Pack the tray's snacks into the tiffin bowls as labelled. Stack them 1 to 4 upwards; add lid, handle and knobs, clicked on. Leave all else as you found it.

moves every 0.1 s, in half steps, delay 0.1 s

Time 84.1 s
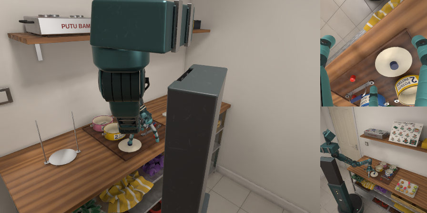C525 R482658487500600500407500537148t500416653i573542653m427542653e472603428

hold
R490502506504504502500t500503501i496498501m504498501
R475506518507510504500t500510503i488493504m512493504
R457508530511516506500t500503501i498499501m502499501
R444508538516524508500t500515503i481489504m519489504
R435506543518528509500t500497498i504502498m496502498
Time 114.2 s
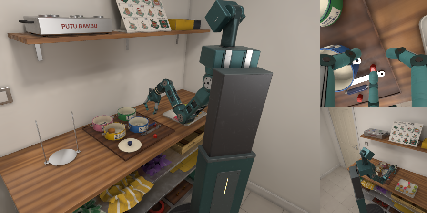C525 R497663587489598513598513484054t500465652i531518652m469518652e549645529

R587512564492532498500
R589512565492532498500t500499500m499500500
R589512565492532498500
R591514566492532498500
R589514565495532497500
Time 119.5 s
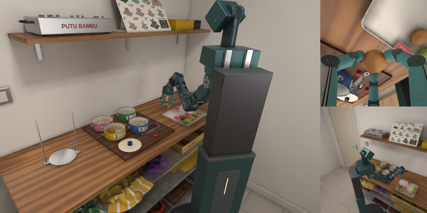C525 R517663603494599484580495440042t500472652i526515652m475515652e554633546

R410498432493482508500
R413498431493482508500
R414498430493482508500
R414500430493482508500
R414500430493482508500
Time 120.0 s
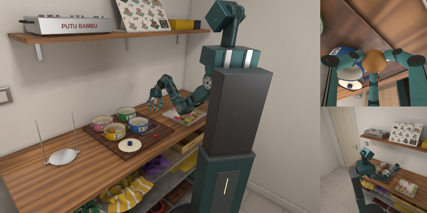C525 R490662583491597476590498457042t500472652i526515652m475515652e542636538

R412500429495480509500
R414500430495482509500
R415498428494482510500
R415498428494482510500
R415500428494482510500
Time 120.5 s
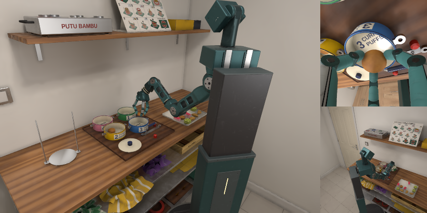C525 R467662563488595470596503473042t500472652i526515652m475515652e531635531

R416500426493482512500
R416500426493482512500
R418502427491484511500
R417502425491484511500
R419504426492484514500
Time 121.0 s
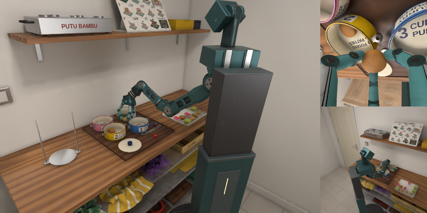C525 R444663543485591460599511489042t500472652i526515652m475515652e521631525

R421504429492486514500
R436506443491490511500
R454504461493492508500
R476502481497496505500
Ri497497498m502499499
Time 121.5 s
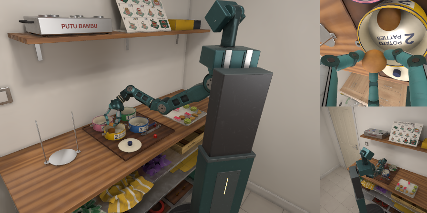C525 R429664529482587453598519497042t500472652i526515652m475515652e513625522

hold
hold
hold
R500500500
R500510500
R500530500
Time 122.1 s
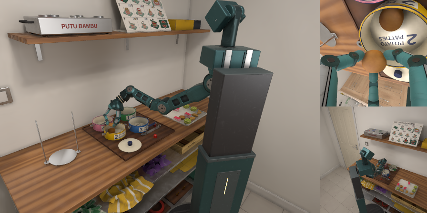C525 R429664529482587453598519497042t500472652i526515651m474515652e513626522

R500546500
R500554500
R500552500
R500546500
R500534500t500501500i499499500m502499500
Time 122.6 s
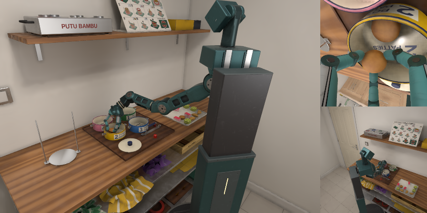C525 R429677529482587453598519497042t500472652i526515651m474515652e513626521

Rt500499500i499500500m501500500
Ri501500500m499501500
Rt500498500i502501500m498501500
Rt500498500i502501500m498501500
Rm498501500
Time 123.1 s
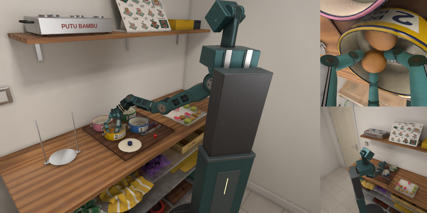C525 R429680529482587453598519497045t500470652i527516652m473515652e513625522

Ri500500499
Ri499500500
hold
hold
R500476500
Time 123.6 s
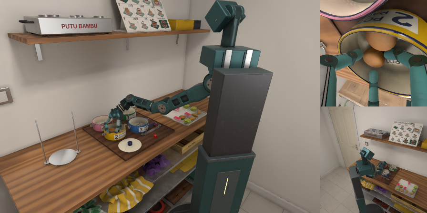C525 R429680529482587454598519497047t500468652i527516651m472516652e513626522

R500446500
R500418500t500498500i501500500
R506404501
R526414515505500496500i502501501
R551438531510502495500t500498500i502501501m498501500
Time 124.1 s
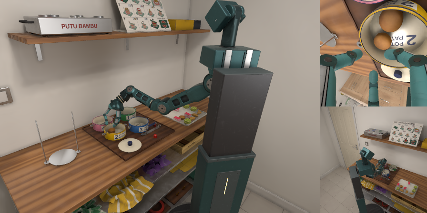C525 R430661529482587454598519497049t500467652i528516652m472516652e513626522

R574472544511502493500i502501501
R587498550510502492500i502501500
R593512556507504492500
R593516556507504492500t500499500
R594516554509504493500
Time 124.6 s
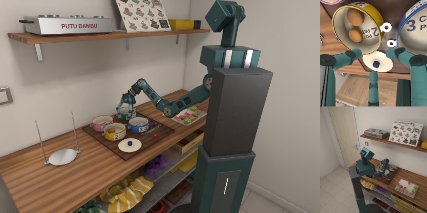C525 R451657543485592463599514495053t500465653i530517652m470517652e523633525

R592514553509504493500t500499500i501501500m499501500
R592514553509502493500
R592512553510502492500
R594512554510504492500
R593512556509504493500t500499500
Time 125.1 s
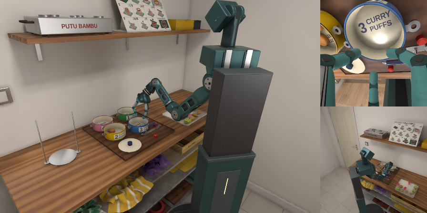C525 R479662559490596473599508492056t500464653i531518652m469518652e538641528

R591514555509504493500
R593514556510504495500i501500500m499500500
R591514555510504495500
R591514555510504495500t500499500
R593516556510504495500
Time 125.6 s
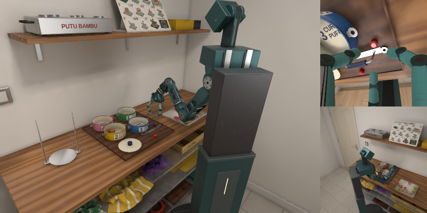C525 R504665574493598482599505489057t500463653i532518652m468518652e550644532

R590516556510504495500i501501500m499501500
R590516556510504495500
R589518558510504495500t500499500
R589518558510504495500
R588516560510502495500
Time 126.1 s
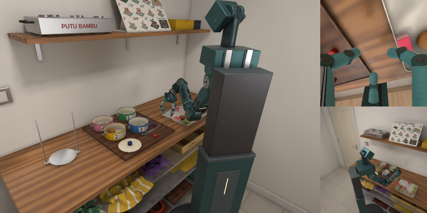C525 R526670588496599490599502485059t500462653i533519652m467519652e559644534

R588516560512502496500
R583514557512504496500
R567510547509504496500
R547506535507502497500
R525502517
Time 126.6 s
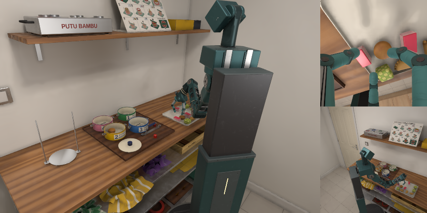C525 R548673603500600499599500483060t500462653i533519652m467519652e569641540

R507500504
hold
hold
R498516499
R501534498
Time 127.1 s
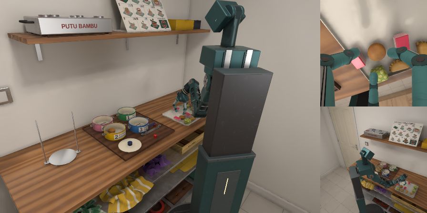C525 R549674604500600500598500483060t500462653i533519652m467519652e569641540

R501544498
R501544498
R498538499
R500530500
R501518498
